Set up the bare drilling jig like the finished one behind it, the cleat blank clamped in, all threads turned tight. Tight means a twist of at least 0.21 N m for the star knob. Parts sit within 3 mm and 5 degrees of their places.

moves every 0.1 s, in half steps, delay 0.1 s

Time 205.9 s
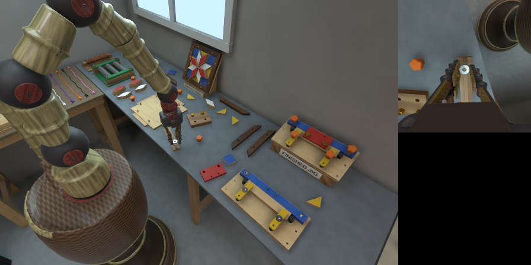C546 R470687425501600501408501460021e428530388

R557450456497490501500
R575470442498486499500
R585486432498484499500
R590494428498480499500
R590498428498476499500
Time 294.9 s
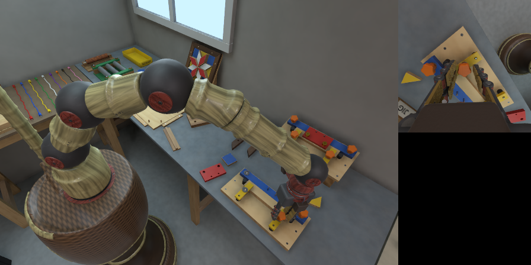C546 R570682327500600500401500487039e481558343

R497496501498388499500
R497496501498388499500
R498496499500388500500
R496496498500388500500
R496496498498388499500
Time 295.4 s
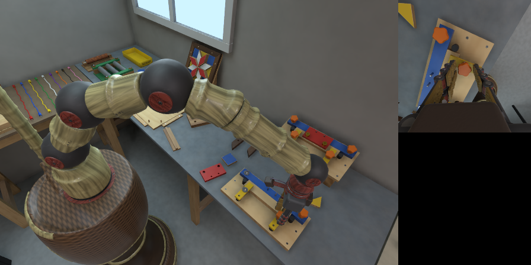C546 R570682327500600501470501405039e481558343

R497496501498388499500
R497494501498388499500
R497496501498394499480
R497496501500428500500
R497496501500466500500
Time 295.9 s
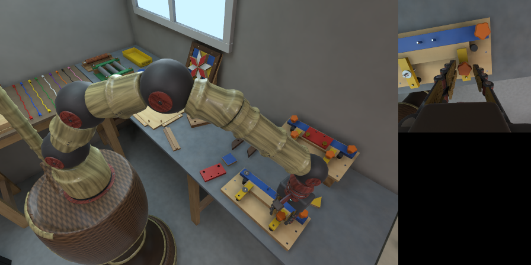C546 R570682327500600500563500422039e481558343

R498496499500488500500
hold
hold
hold
hold
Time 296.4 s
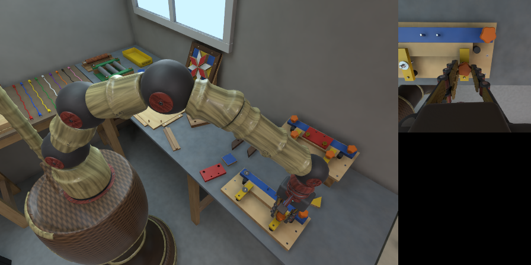C546 R570682327500600500570501428029e481558343

hold
R496496500500544500500
R496496500500588500500
R496496498500606500500
R496496498500606500500
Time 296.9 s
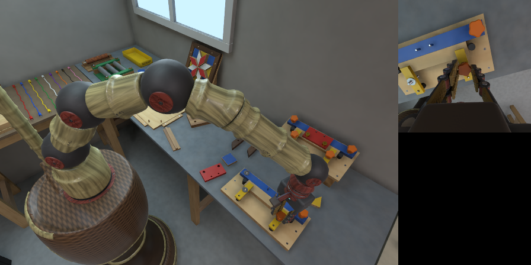C546 R570682327500600500544500410029e481558343

R496496498500606500500
R496496498500606500500
R496496498501606498500
R496496498503608499500
R496496498503608499500
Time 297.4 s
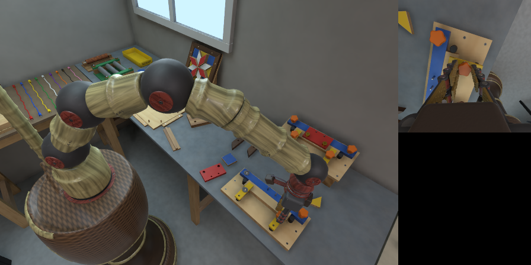C546 R570682328500600500442500418029e481558344

R496496498503606499500
R496496498501606498500
R496496498501606498500
R495496497501608498500
R495496497501608498500
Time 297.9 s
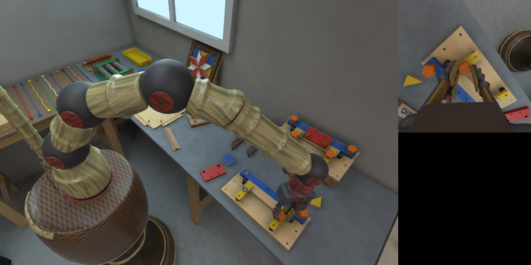C546 R570682328500600500400500502029e481558344

R495496497500608500500
R495496497502604501500
R496496498500566500500
R496496498500526500500
hold
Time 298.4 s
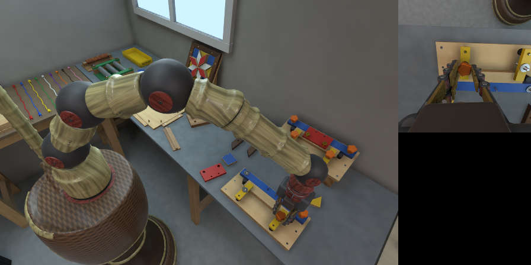C546 R570682328500600500428500570029e481558343

hold
R495496497500502500510
hold
hold
hold
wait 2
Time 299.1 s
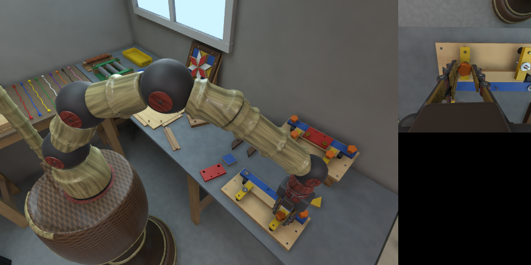C546 R570682327500600501430500572033e481558343

hold
hold
R497488501
R497476501
R498462499
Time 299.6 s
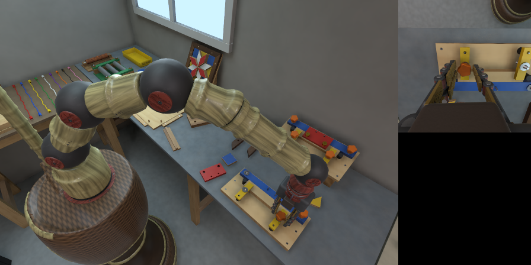C546 R570682327500600500430500572039e481558343

R497452501
R496454500
R496466500
R498478499
hold
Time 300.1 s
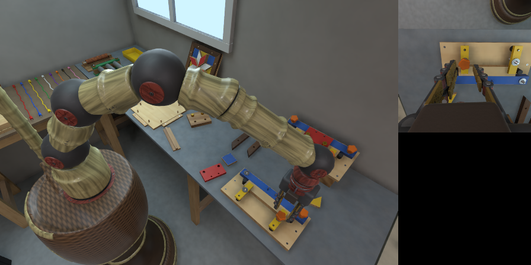C546 R570672327500600500430500572039e478553344

hold
hold
B500504500
B501515500
B503530500
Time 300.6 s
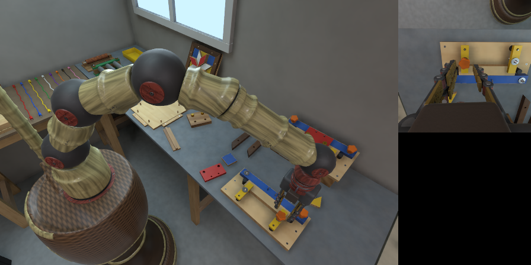C546 R569672328500600501430500572039e477553344

B504544500
R492492507498500499500 B504553500
B505556500
B505553500
B504544500
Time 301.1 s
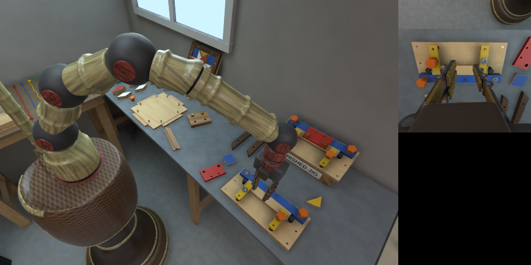C546 R552671348500600500430500572039e462552362

B502531500
B501516500
hold
hold
hold
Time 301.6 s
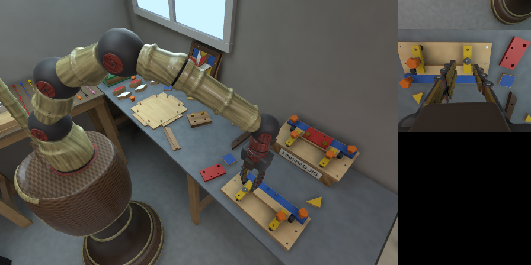C546 R545671355500600500430500572039e453554372

hold
R492490507
hold
hold
hold
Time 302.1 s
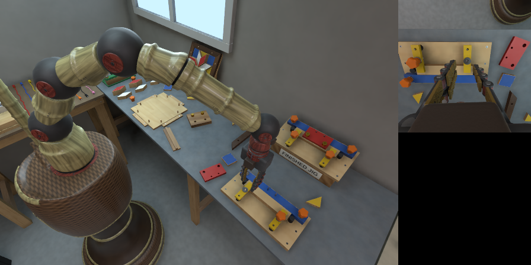C546 R545671355500600500430500572039e453553372

hold
hold
R486496513500500500503
R476496528500498500500
R461496552
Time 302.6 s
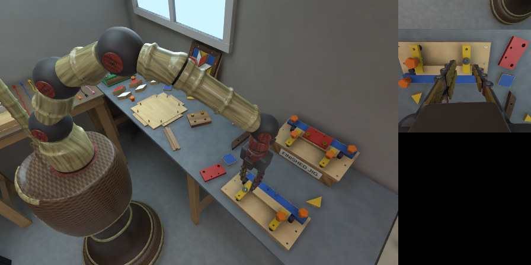C546 R544671356500600500430500572039e453552372

R450496569500496500500
R441496582500496500500
R436496588500494500500
R435496590500492500500
R435496590502492501500
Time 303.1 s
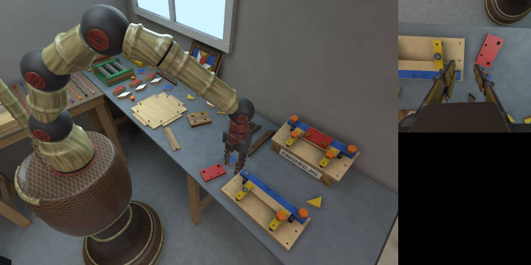C546 R530671377501600499427501569042e444544381

R435496590502492501500
R435496590502490501500
R435496590502488501500
R436496591502486501500
R435498590501486503500
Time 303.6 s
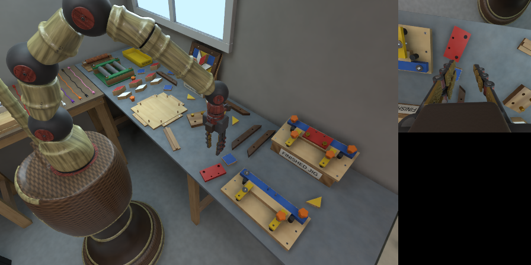C546 R513671401501600500421501561042e433536392

R436496591501486503500
R435496590502484501500
R435496590502482501500
R435496590502480501500
R435496590502480501500
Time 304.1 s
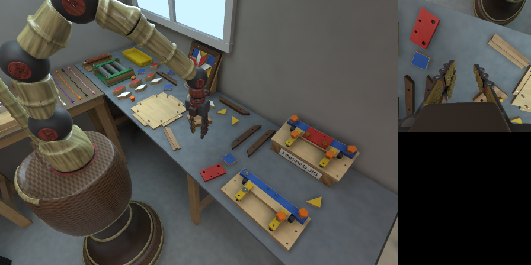C546 R497671425500600499413501549042e423532402

R436496591502478501500
R436496591502478501500
R436496591502476501500
R435498590502474501500
R435498590502474501500
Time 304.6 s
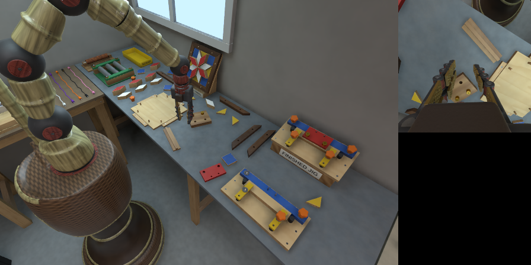C546 R480671449501600499405501530042e414530411

R436496591502474501500
R436496591502472501500
R437498589502470501500
R437498589502468501500
R439496590502468501500
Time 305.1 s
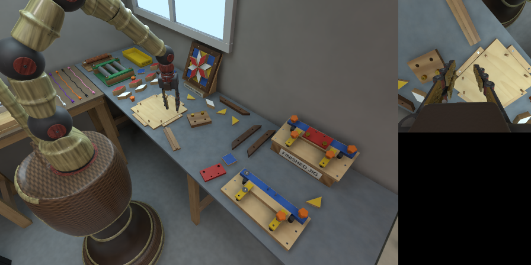C546 R463671474501600499400501504042e408530421

R439496590501468503500
R437496589503470504500
R437496589504472502500
R439496590502472501500
R439496590502472501500
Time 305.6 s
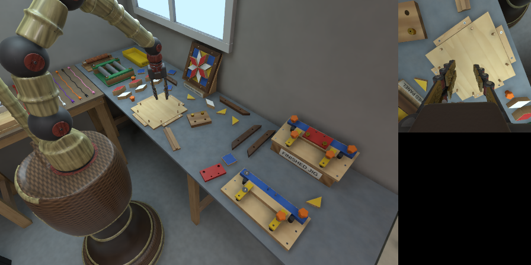C546 R447671498501600499403500477042e402532432

R437498589502474501500
R437498589502476501500
R439496590502478501500
R440496588502478501500
R438496587504480502500
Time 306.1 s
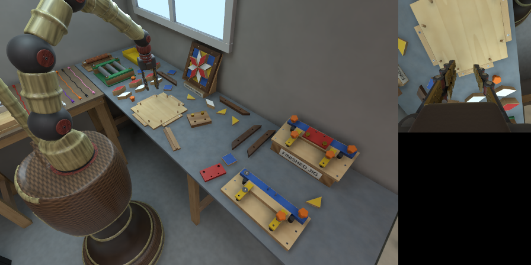C546 R430671522501600499410500456042e397537445

R438496587504482502500
R437496589502482501500
R438498587502482501500
R438496587502484501500
R438496587502486501500
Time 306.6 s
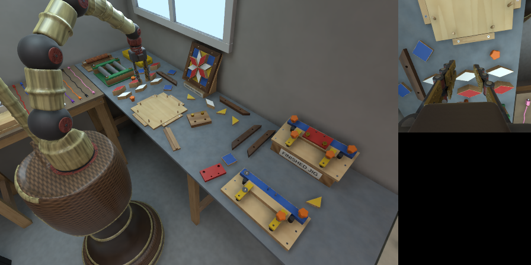C546 R415671544501600499418500442042e390545459

R438496587502488501500
R437498586502488501500
R437498586502488501500
R439498586502490501500
R441504582502492501500
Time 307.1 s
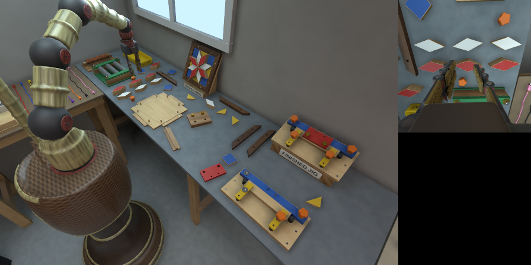C546 R398672569501600499426500433042e383558474

R448522574502494501500
R455540560504494502500
R472552537504494502500
R485552519
R495542504503498499500
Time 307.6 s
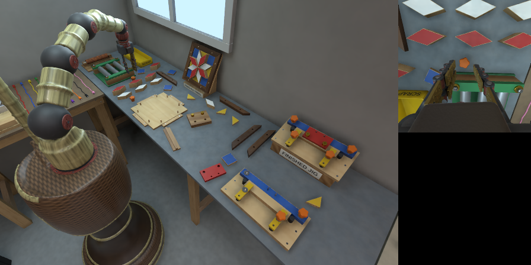C546 R385681588500600499431499428042e378577487

R498526499
R499510497
hold
hold
hold
hold
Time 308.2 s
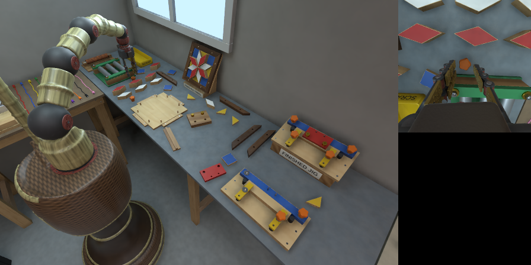C546 R385687588500600500431500428042e377581489

hold
R501494494
R502494492
R504496493
hold
R500496496
hold
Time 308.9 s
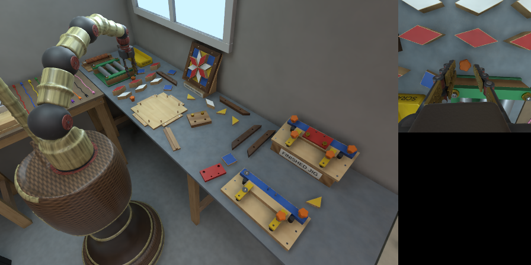C546 R385687588500600500431500428042e377581488

R500498496
R500506496500504500500
R499516497499508502500
R499526497
R499528497
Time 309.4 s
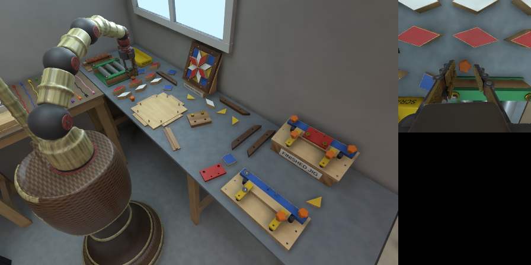C546 R385690588500600499429499430042e377582489

R500522496
R500510496
hold
hold
R499496497503500499477
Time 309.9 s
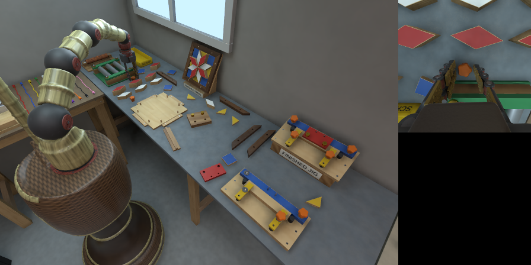C546 R385695588500600499429499430042e378585490

hold
R499496497500500500500
hold
hold
hold
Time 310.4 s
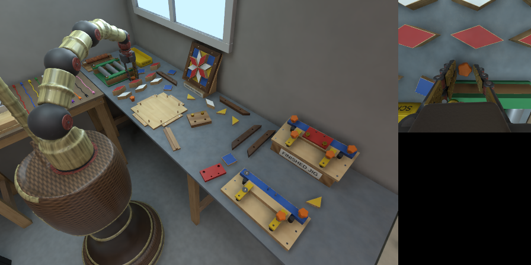C546 R385695588500600500429500430038e378585490

hold
hold
hold
hold
hold
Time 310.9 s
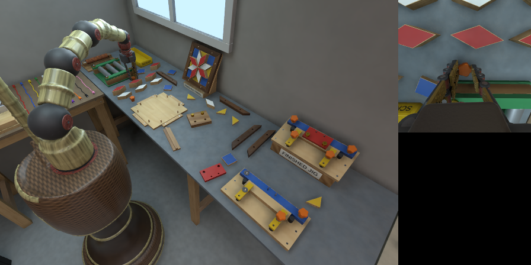C546 R385695588500600500429500430029e378585490

hold
R500480496
R500462496
R500440496
R502426492
R508418484500496500500
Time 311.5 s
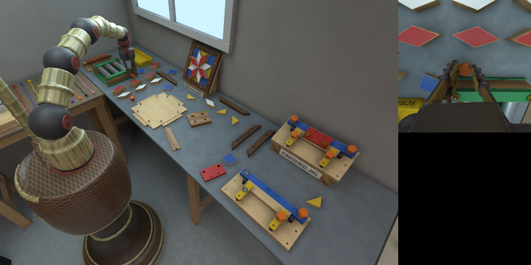C546 R385689588500600500429500430029e377581489

R518420474500492500500
R535434455498486499500
R549450437498482499500
R559470422500478500500
R564484416500472500500
